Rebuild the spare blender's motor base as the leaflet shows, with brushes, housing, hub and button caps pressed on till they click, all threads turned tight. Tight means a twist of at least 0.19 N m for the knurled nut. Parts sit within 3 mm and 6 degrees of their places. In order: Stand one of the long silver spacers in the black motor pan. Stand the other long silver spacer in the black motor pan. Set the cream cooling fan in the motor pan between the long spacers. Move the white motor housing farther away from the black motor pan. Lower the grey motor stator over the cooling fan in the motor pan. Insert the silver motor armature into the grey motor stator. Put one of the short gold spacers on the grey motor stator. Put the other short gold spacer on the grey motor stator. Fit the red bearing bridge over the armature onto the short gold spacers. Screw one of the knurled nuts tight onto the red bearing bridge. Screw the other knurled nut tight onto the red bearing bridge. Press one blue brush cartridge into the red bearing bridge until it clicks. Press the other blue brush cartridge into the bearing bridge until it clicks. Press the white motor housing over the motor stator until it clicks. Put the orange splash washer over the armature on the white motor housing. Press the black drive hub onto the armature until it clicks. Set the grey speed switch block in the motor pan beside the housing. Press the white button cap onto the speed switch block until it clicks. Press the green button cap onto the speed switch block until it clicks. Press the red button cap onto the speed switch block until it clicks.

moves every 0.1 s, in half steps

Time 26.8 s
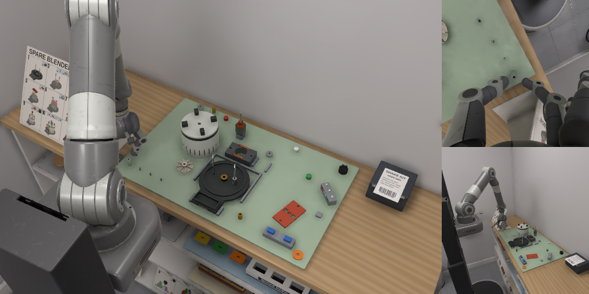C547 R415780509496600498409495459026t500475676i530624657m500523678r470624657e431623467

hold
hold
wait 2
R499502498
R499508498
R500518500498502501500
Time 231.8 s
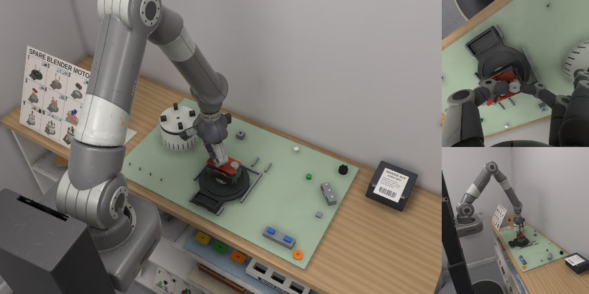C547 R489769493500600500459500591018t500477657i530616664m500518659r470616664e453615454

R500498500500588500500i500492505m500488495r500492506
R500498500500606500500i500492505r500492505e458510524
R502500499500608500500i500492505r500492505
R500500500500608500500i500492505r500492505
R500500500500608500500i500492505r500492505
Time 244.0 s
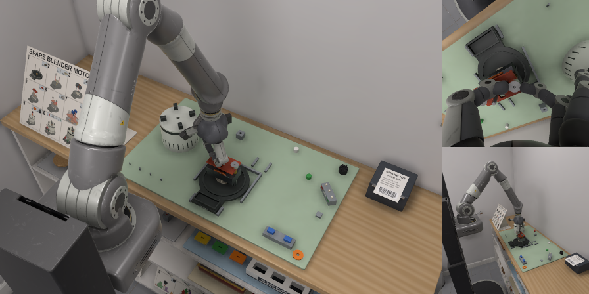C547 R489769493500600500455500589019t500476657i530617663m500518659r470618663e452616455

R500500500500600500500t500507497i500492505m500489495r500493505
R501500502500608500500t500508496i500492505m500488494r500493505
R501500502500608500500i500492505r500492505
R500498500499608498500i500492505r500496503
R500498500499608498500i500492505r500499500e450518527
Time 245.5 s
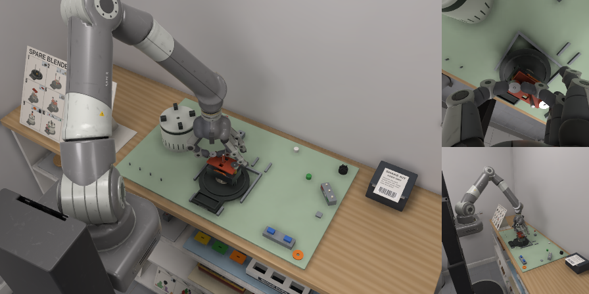C547 R489768493500600500600500502021t500475658i530595676m500520660r470598676e430624467

R500500500500410500500t500496500m500504499
R500500500500394500500t500496500i500506497m500505500r500509495
R500500500500392500500m500503500
R500500500500394500500t500501500i500513493m500502500r500510494e539486479
R498500501500396500500t500501500i500515491r500510493
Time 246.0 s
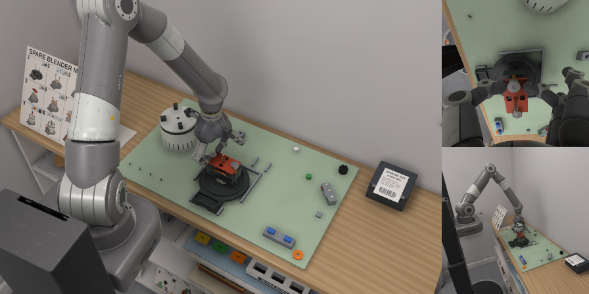C547 R489769493500600500556500583030t500471657i530602672m500524660r470606672e442619461

R498498501498394501500i500515490m500501500r500514489
R499498498498394501500i500513491r500513490
R500500500501396502500i500509493r500511491
R500500500501402502500i500507495
R500500500500440500500i500505496
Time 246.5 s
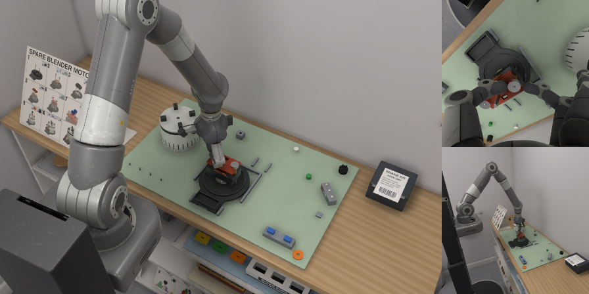C547 R488769493500600500469500595030t500472657i530620660m500525660r470623659e453616455

Rr500503497
R498500501500500500500
R500500500i500501499r500504496
Rt500504500m500496500r500503497
Rt500505500m500495500
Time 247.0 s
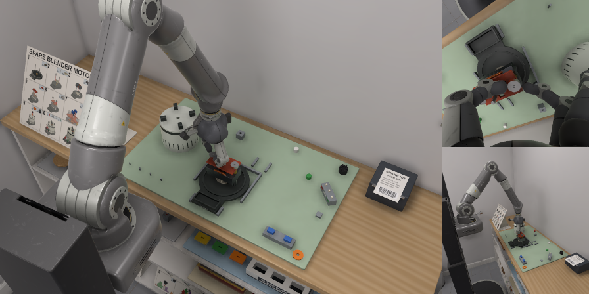C547 R489768494500600500453500588029t500473657i530624657m500524660r470622660e454616454

hold
Rt500499500m500495500
Rt500498500m500495500
Rt500499500m500499500
Rt500503499i500498502m500496498r500502498
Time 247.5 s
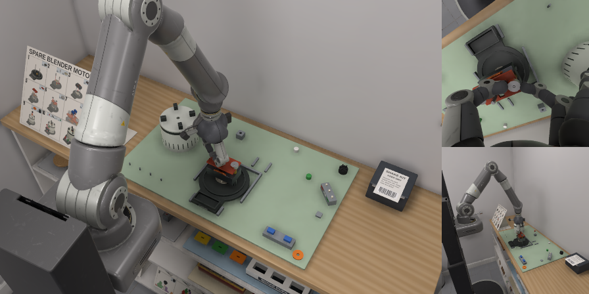C547 R488768494500600500453500588022t500474658i530624657m500519660r470621660e454615454

Rt500507497i500494505m500492495r500498501
R499500498500506500500t500509496i500493506m500489493r500494504
R500500500500546500500i500492506m500489494r500493505e479504512
R500498500500588500500t500508497i500492506m500488494r500495503
R500498500500606500500i500492506r500499501
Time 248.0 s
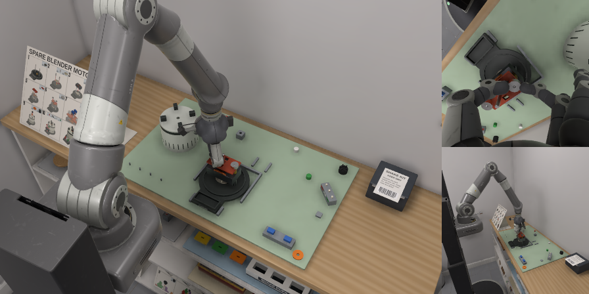C547 R489769493500600500486500599018t500476657i530615664m500518659r470608670e450616457

R500500500500610500500i500492505m500488495r500501499
R500500500500610500500i500492505e452514526
R500498500499608498500i500492505r500501499
R500500500499608498500i500492505m500488494r500496502
R501500502500600500500i500492504r500494503
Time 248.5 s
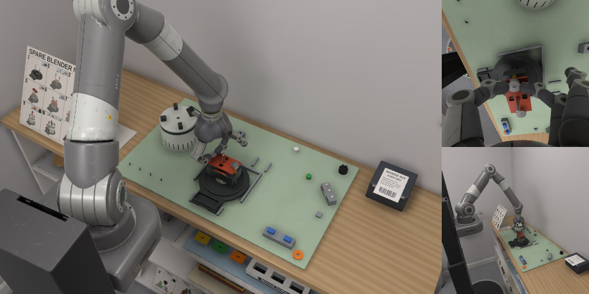C547 R489768493500600499572500569018t500477657i530605671m500518660r470608670e438620463

R501500502500562500500i500493503
Ri500495502r500494503
Ri500496502r500494503
R499500503500498500500
R500500500500500500500
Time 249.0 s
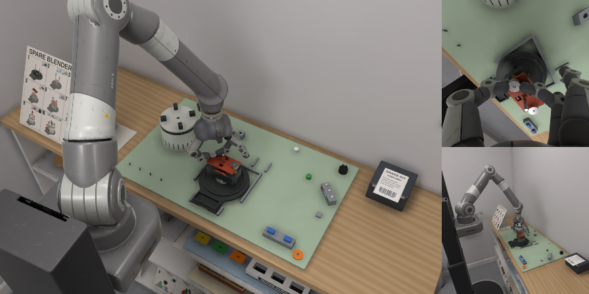C547 R489768493500600500593500537018t500477657i530595676m500518660r470598675e435622465

Rr500497501
hold
hold
R501500502500544500500t500507497m500490495
R499500503500582500500t500503499m500495498
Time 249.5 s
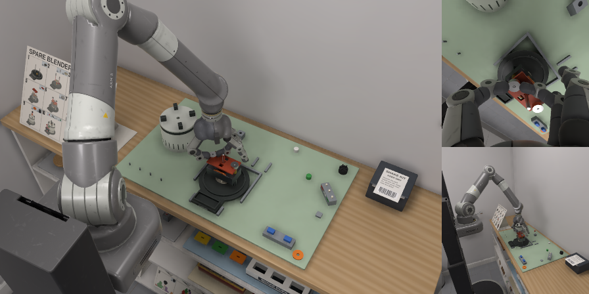C547 R489768493499600500599501515018t500477657i530594677m500518660r470595676e434622466

R500500504499556498500t500499500m500501500
R500500504500506500500t500498500m500502500
R501500504500450500500t500497500m500502500
R501500502500410500500t500496500m500503500
R500500500500394500500t500496500m500503500
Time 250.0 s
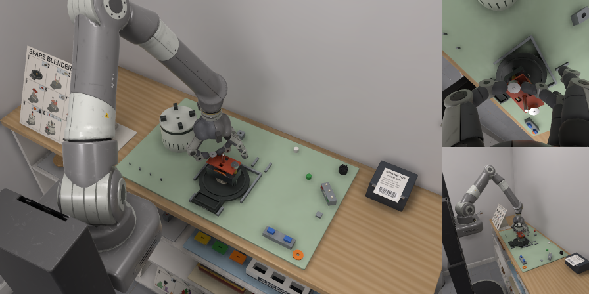C547 R489769494500600500590500544025t500473657i530594677m500521660r470595676e435622465

R500500500500394500500e539482479
R500500500500394500500t500499500i500506497m500503500r500505498
R498500501500394500500t500501500i500517491r500515492
R500498500500394500500i500520489m500502500r500517490
R499498498498394501500t500501501i500519488r500516490
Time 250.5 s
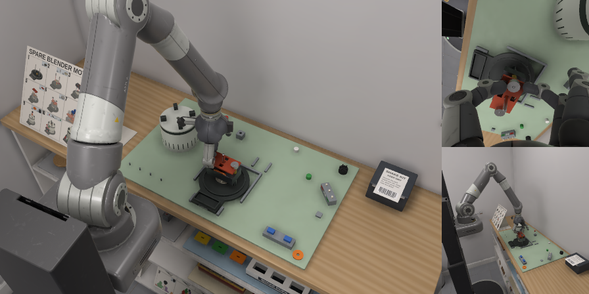C547 R489768494500600500508500600029t500472657i530612667m500525660r470610668e447617458

R499500498498396501500i500513491r500514490
R498500501501402502500i500509493r500511492e532494482
R500500500501440502500i500505495r500508494
Ri500503497
hold
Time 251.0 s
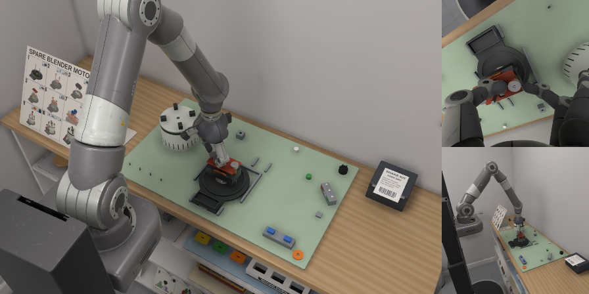C547 R489768494500600500453500588030t500472658i530623658m500525660r470623659e453616455

Ri500502498r500502498
R500500500500500500500
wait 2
Rt500505500m500495500r500502498
hold
Rt500500499m500495500
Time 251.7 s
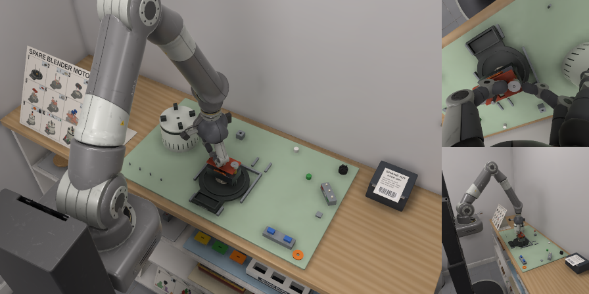C547 R489769493500600500453500588024t500474658i530624657m500522660r470622659e453616455

Rt500499500m500495500
Rm500499500
Rt500503499i500498502m500496498r500501499
Rt500506497i500494505m500493496r500497502
Rt500507497i500493506m500492496r500493506
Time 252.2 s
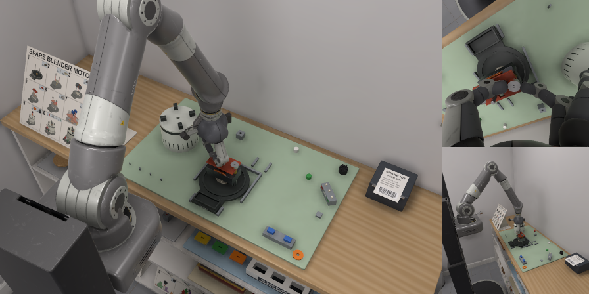C547 R489769494500600500453500588021t500474658i530622659m500519660r470620661e453616455

R500498500500526500500t500508497i500492506m500491496r500492506
R500498500500570500500i500492506m500491496r500494504
R500500500500600500500i500492506m500490495r500495503
R500500500500608500500t500508496i500492505m500488494r500493504
R500500500500610500500t500509496i500492505r500492505
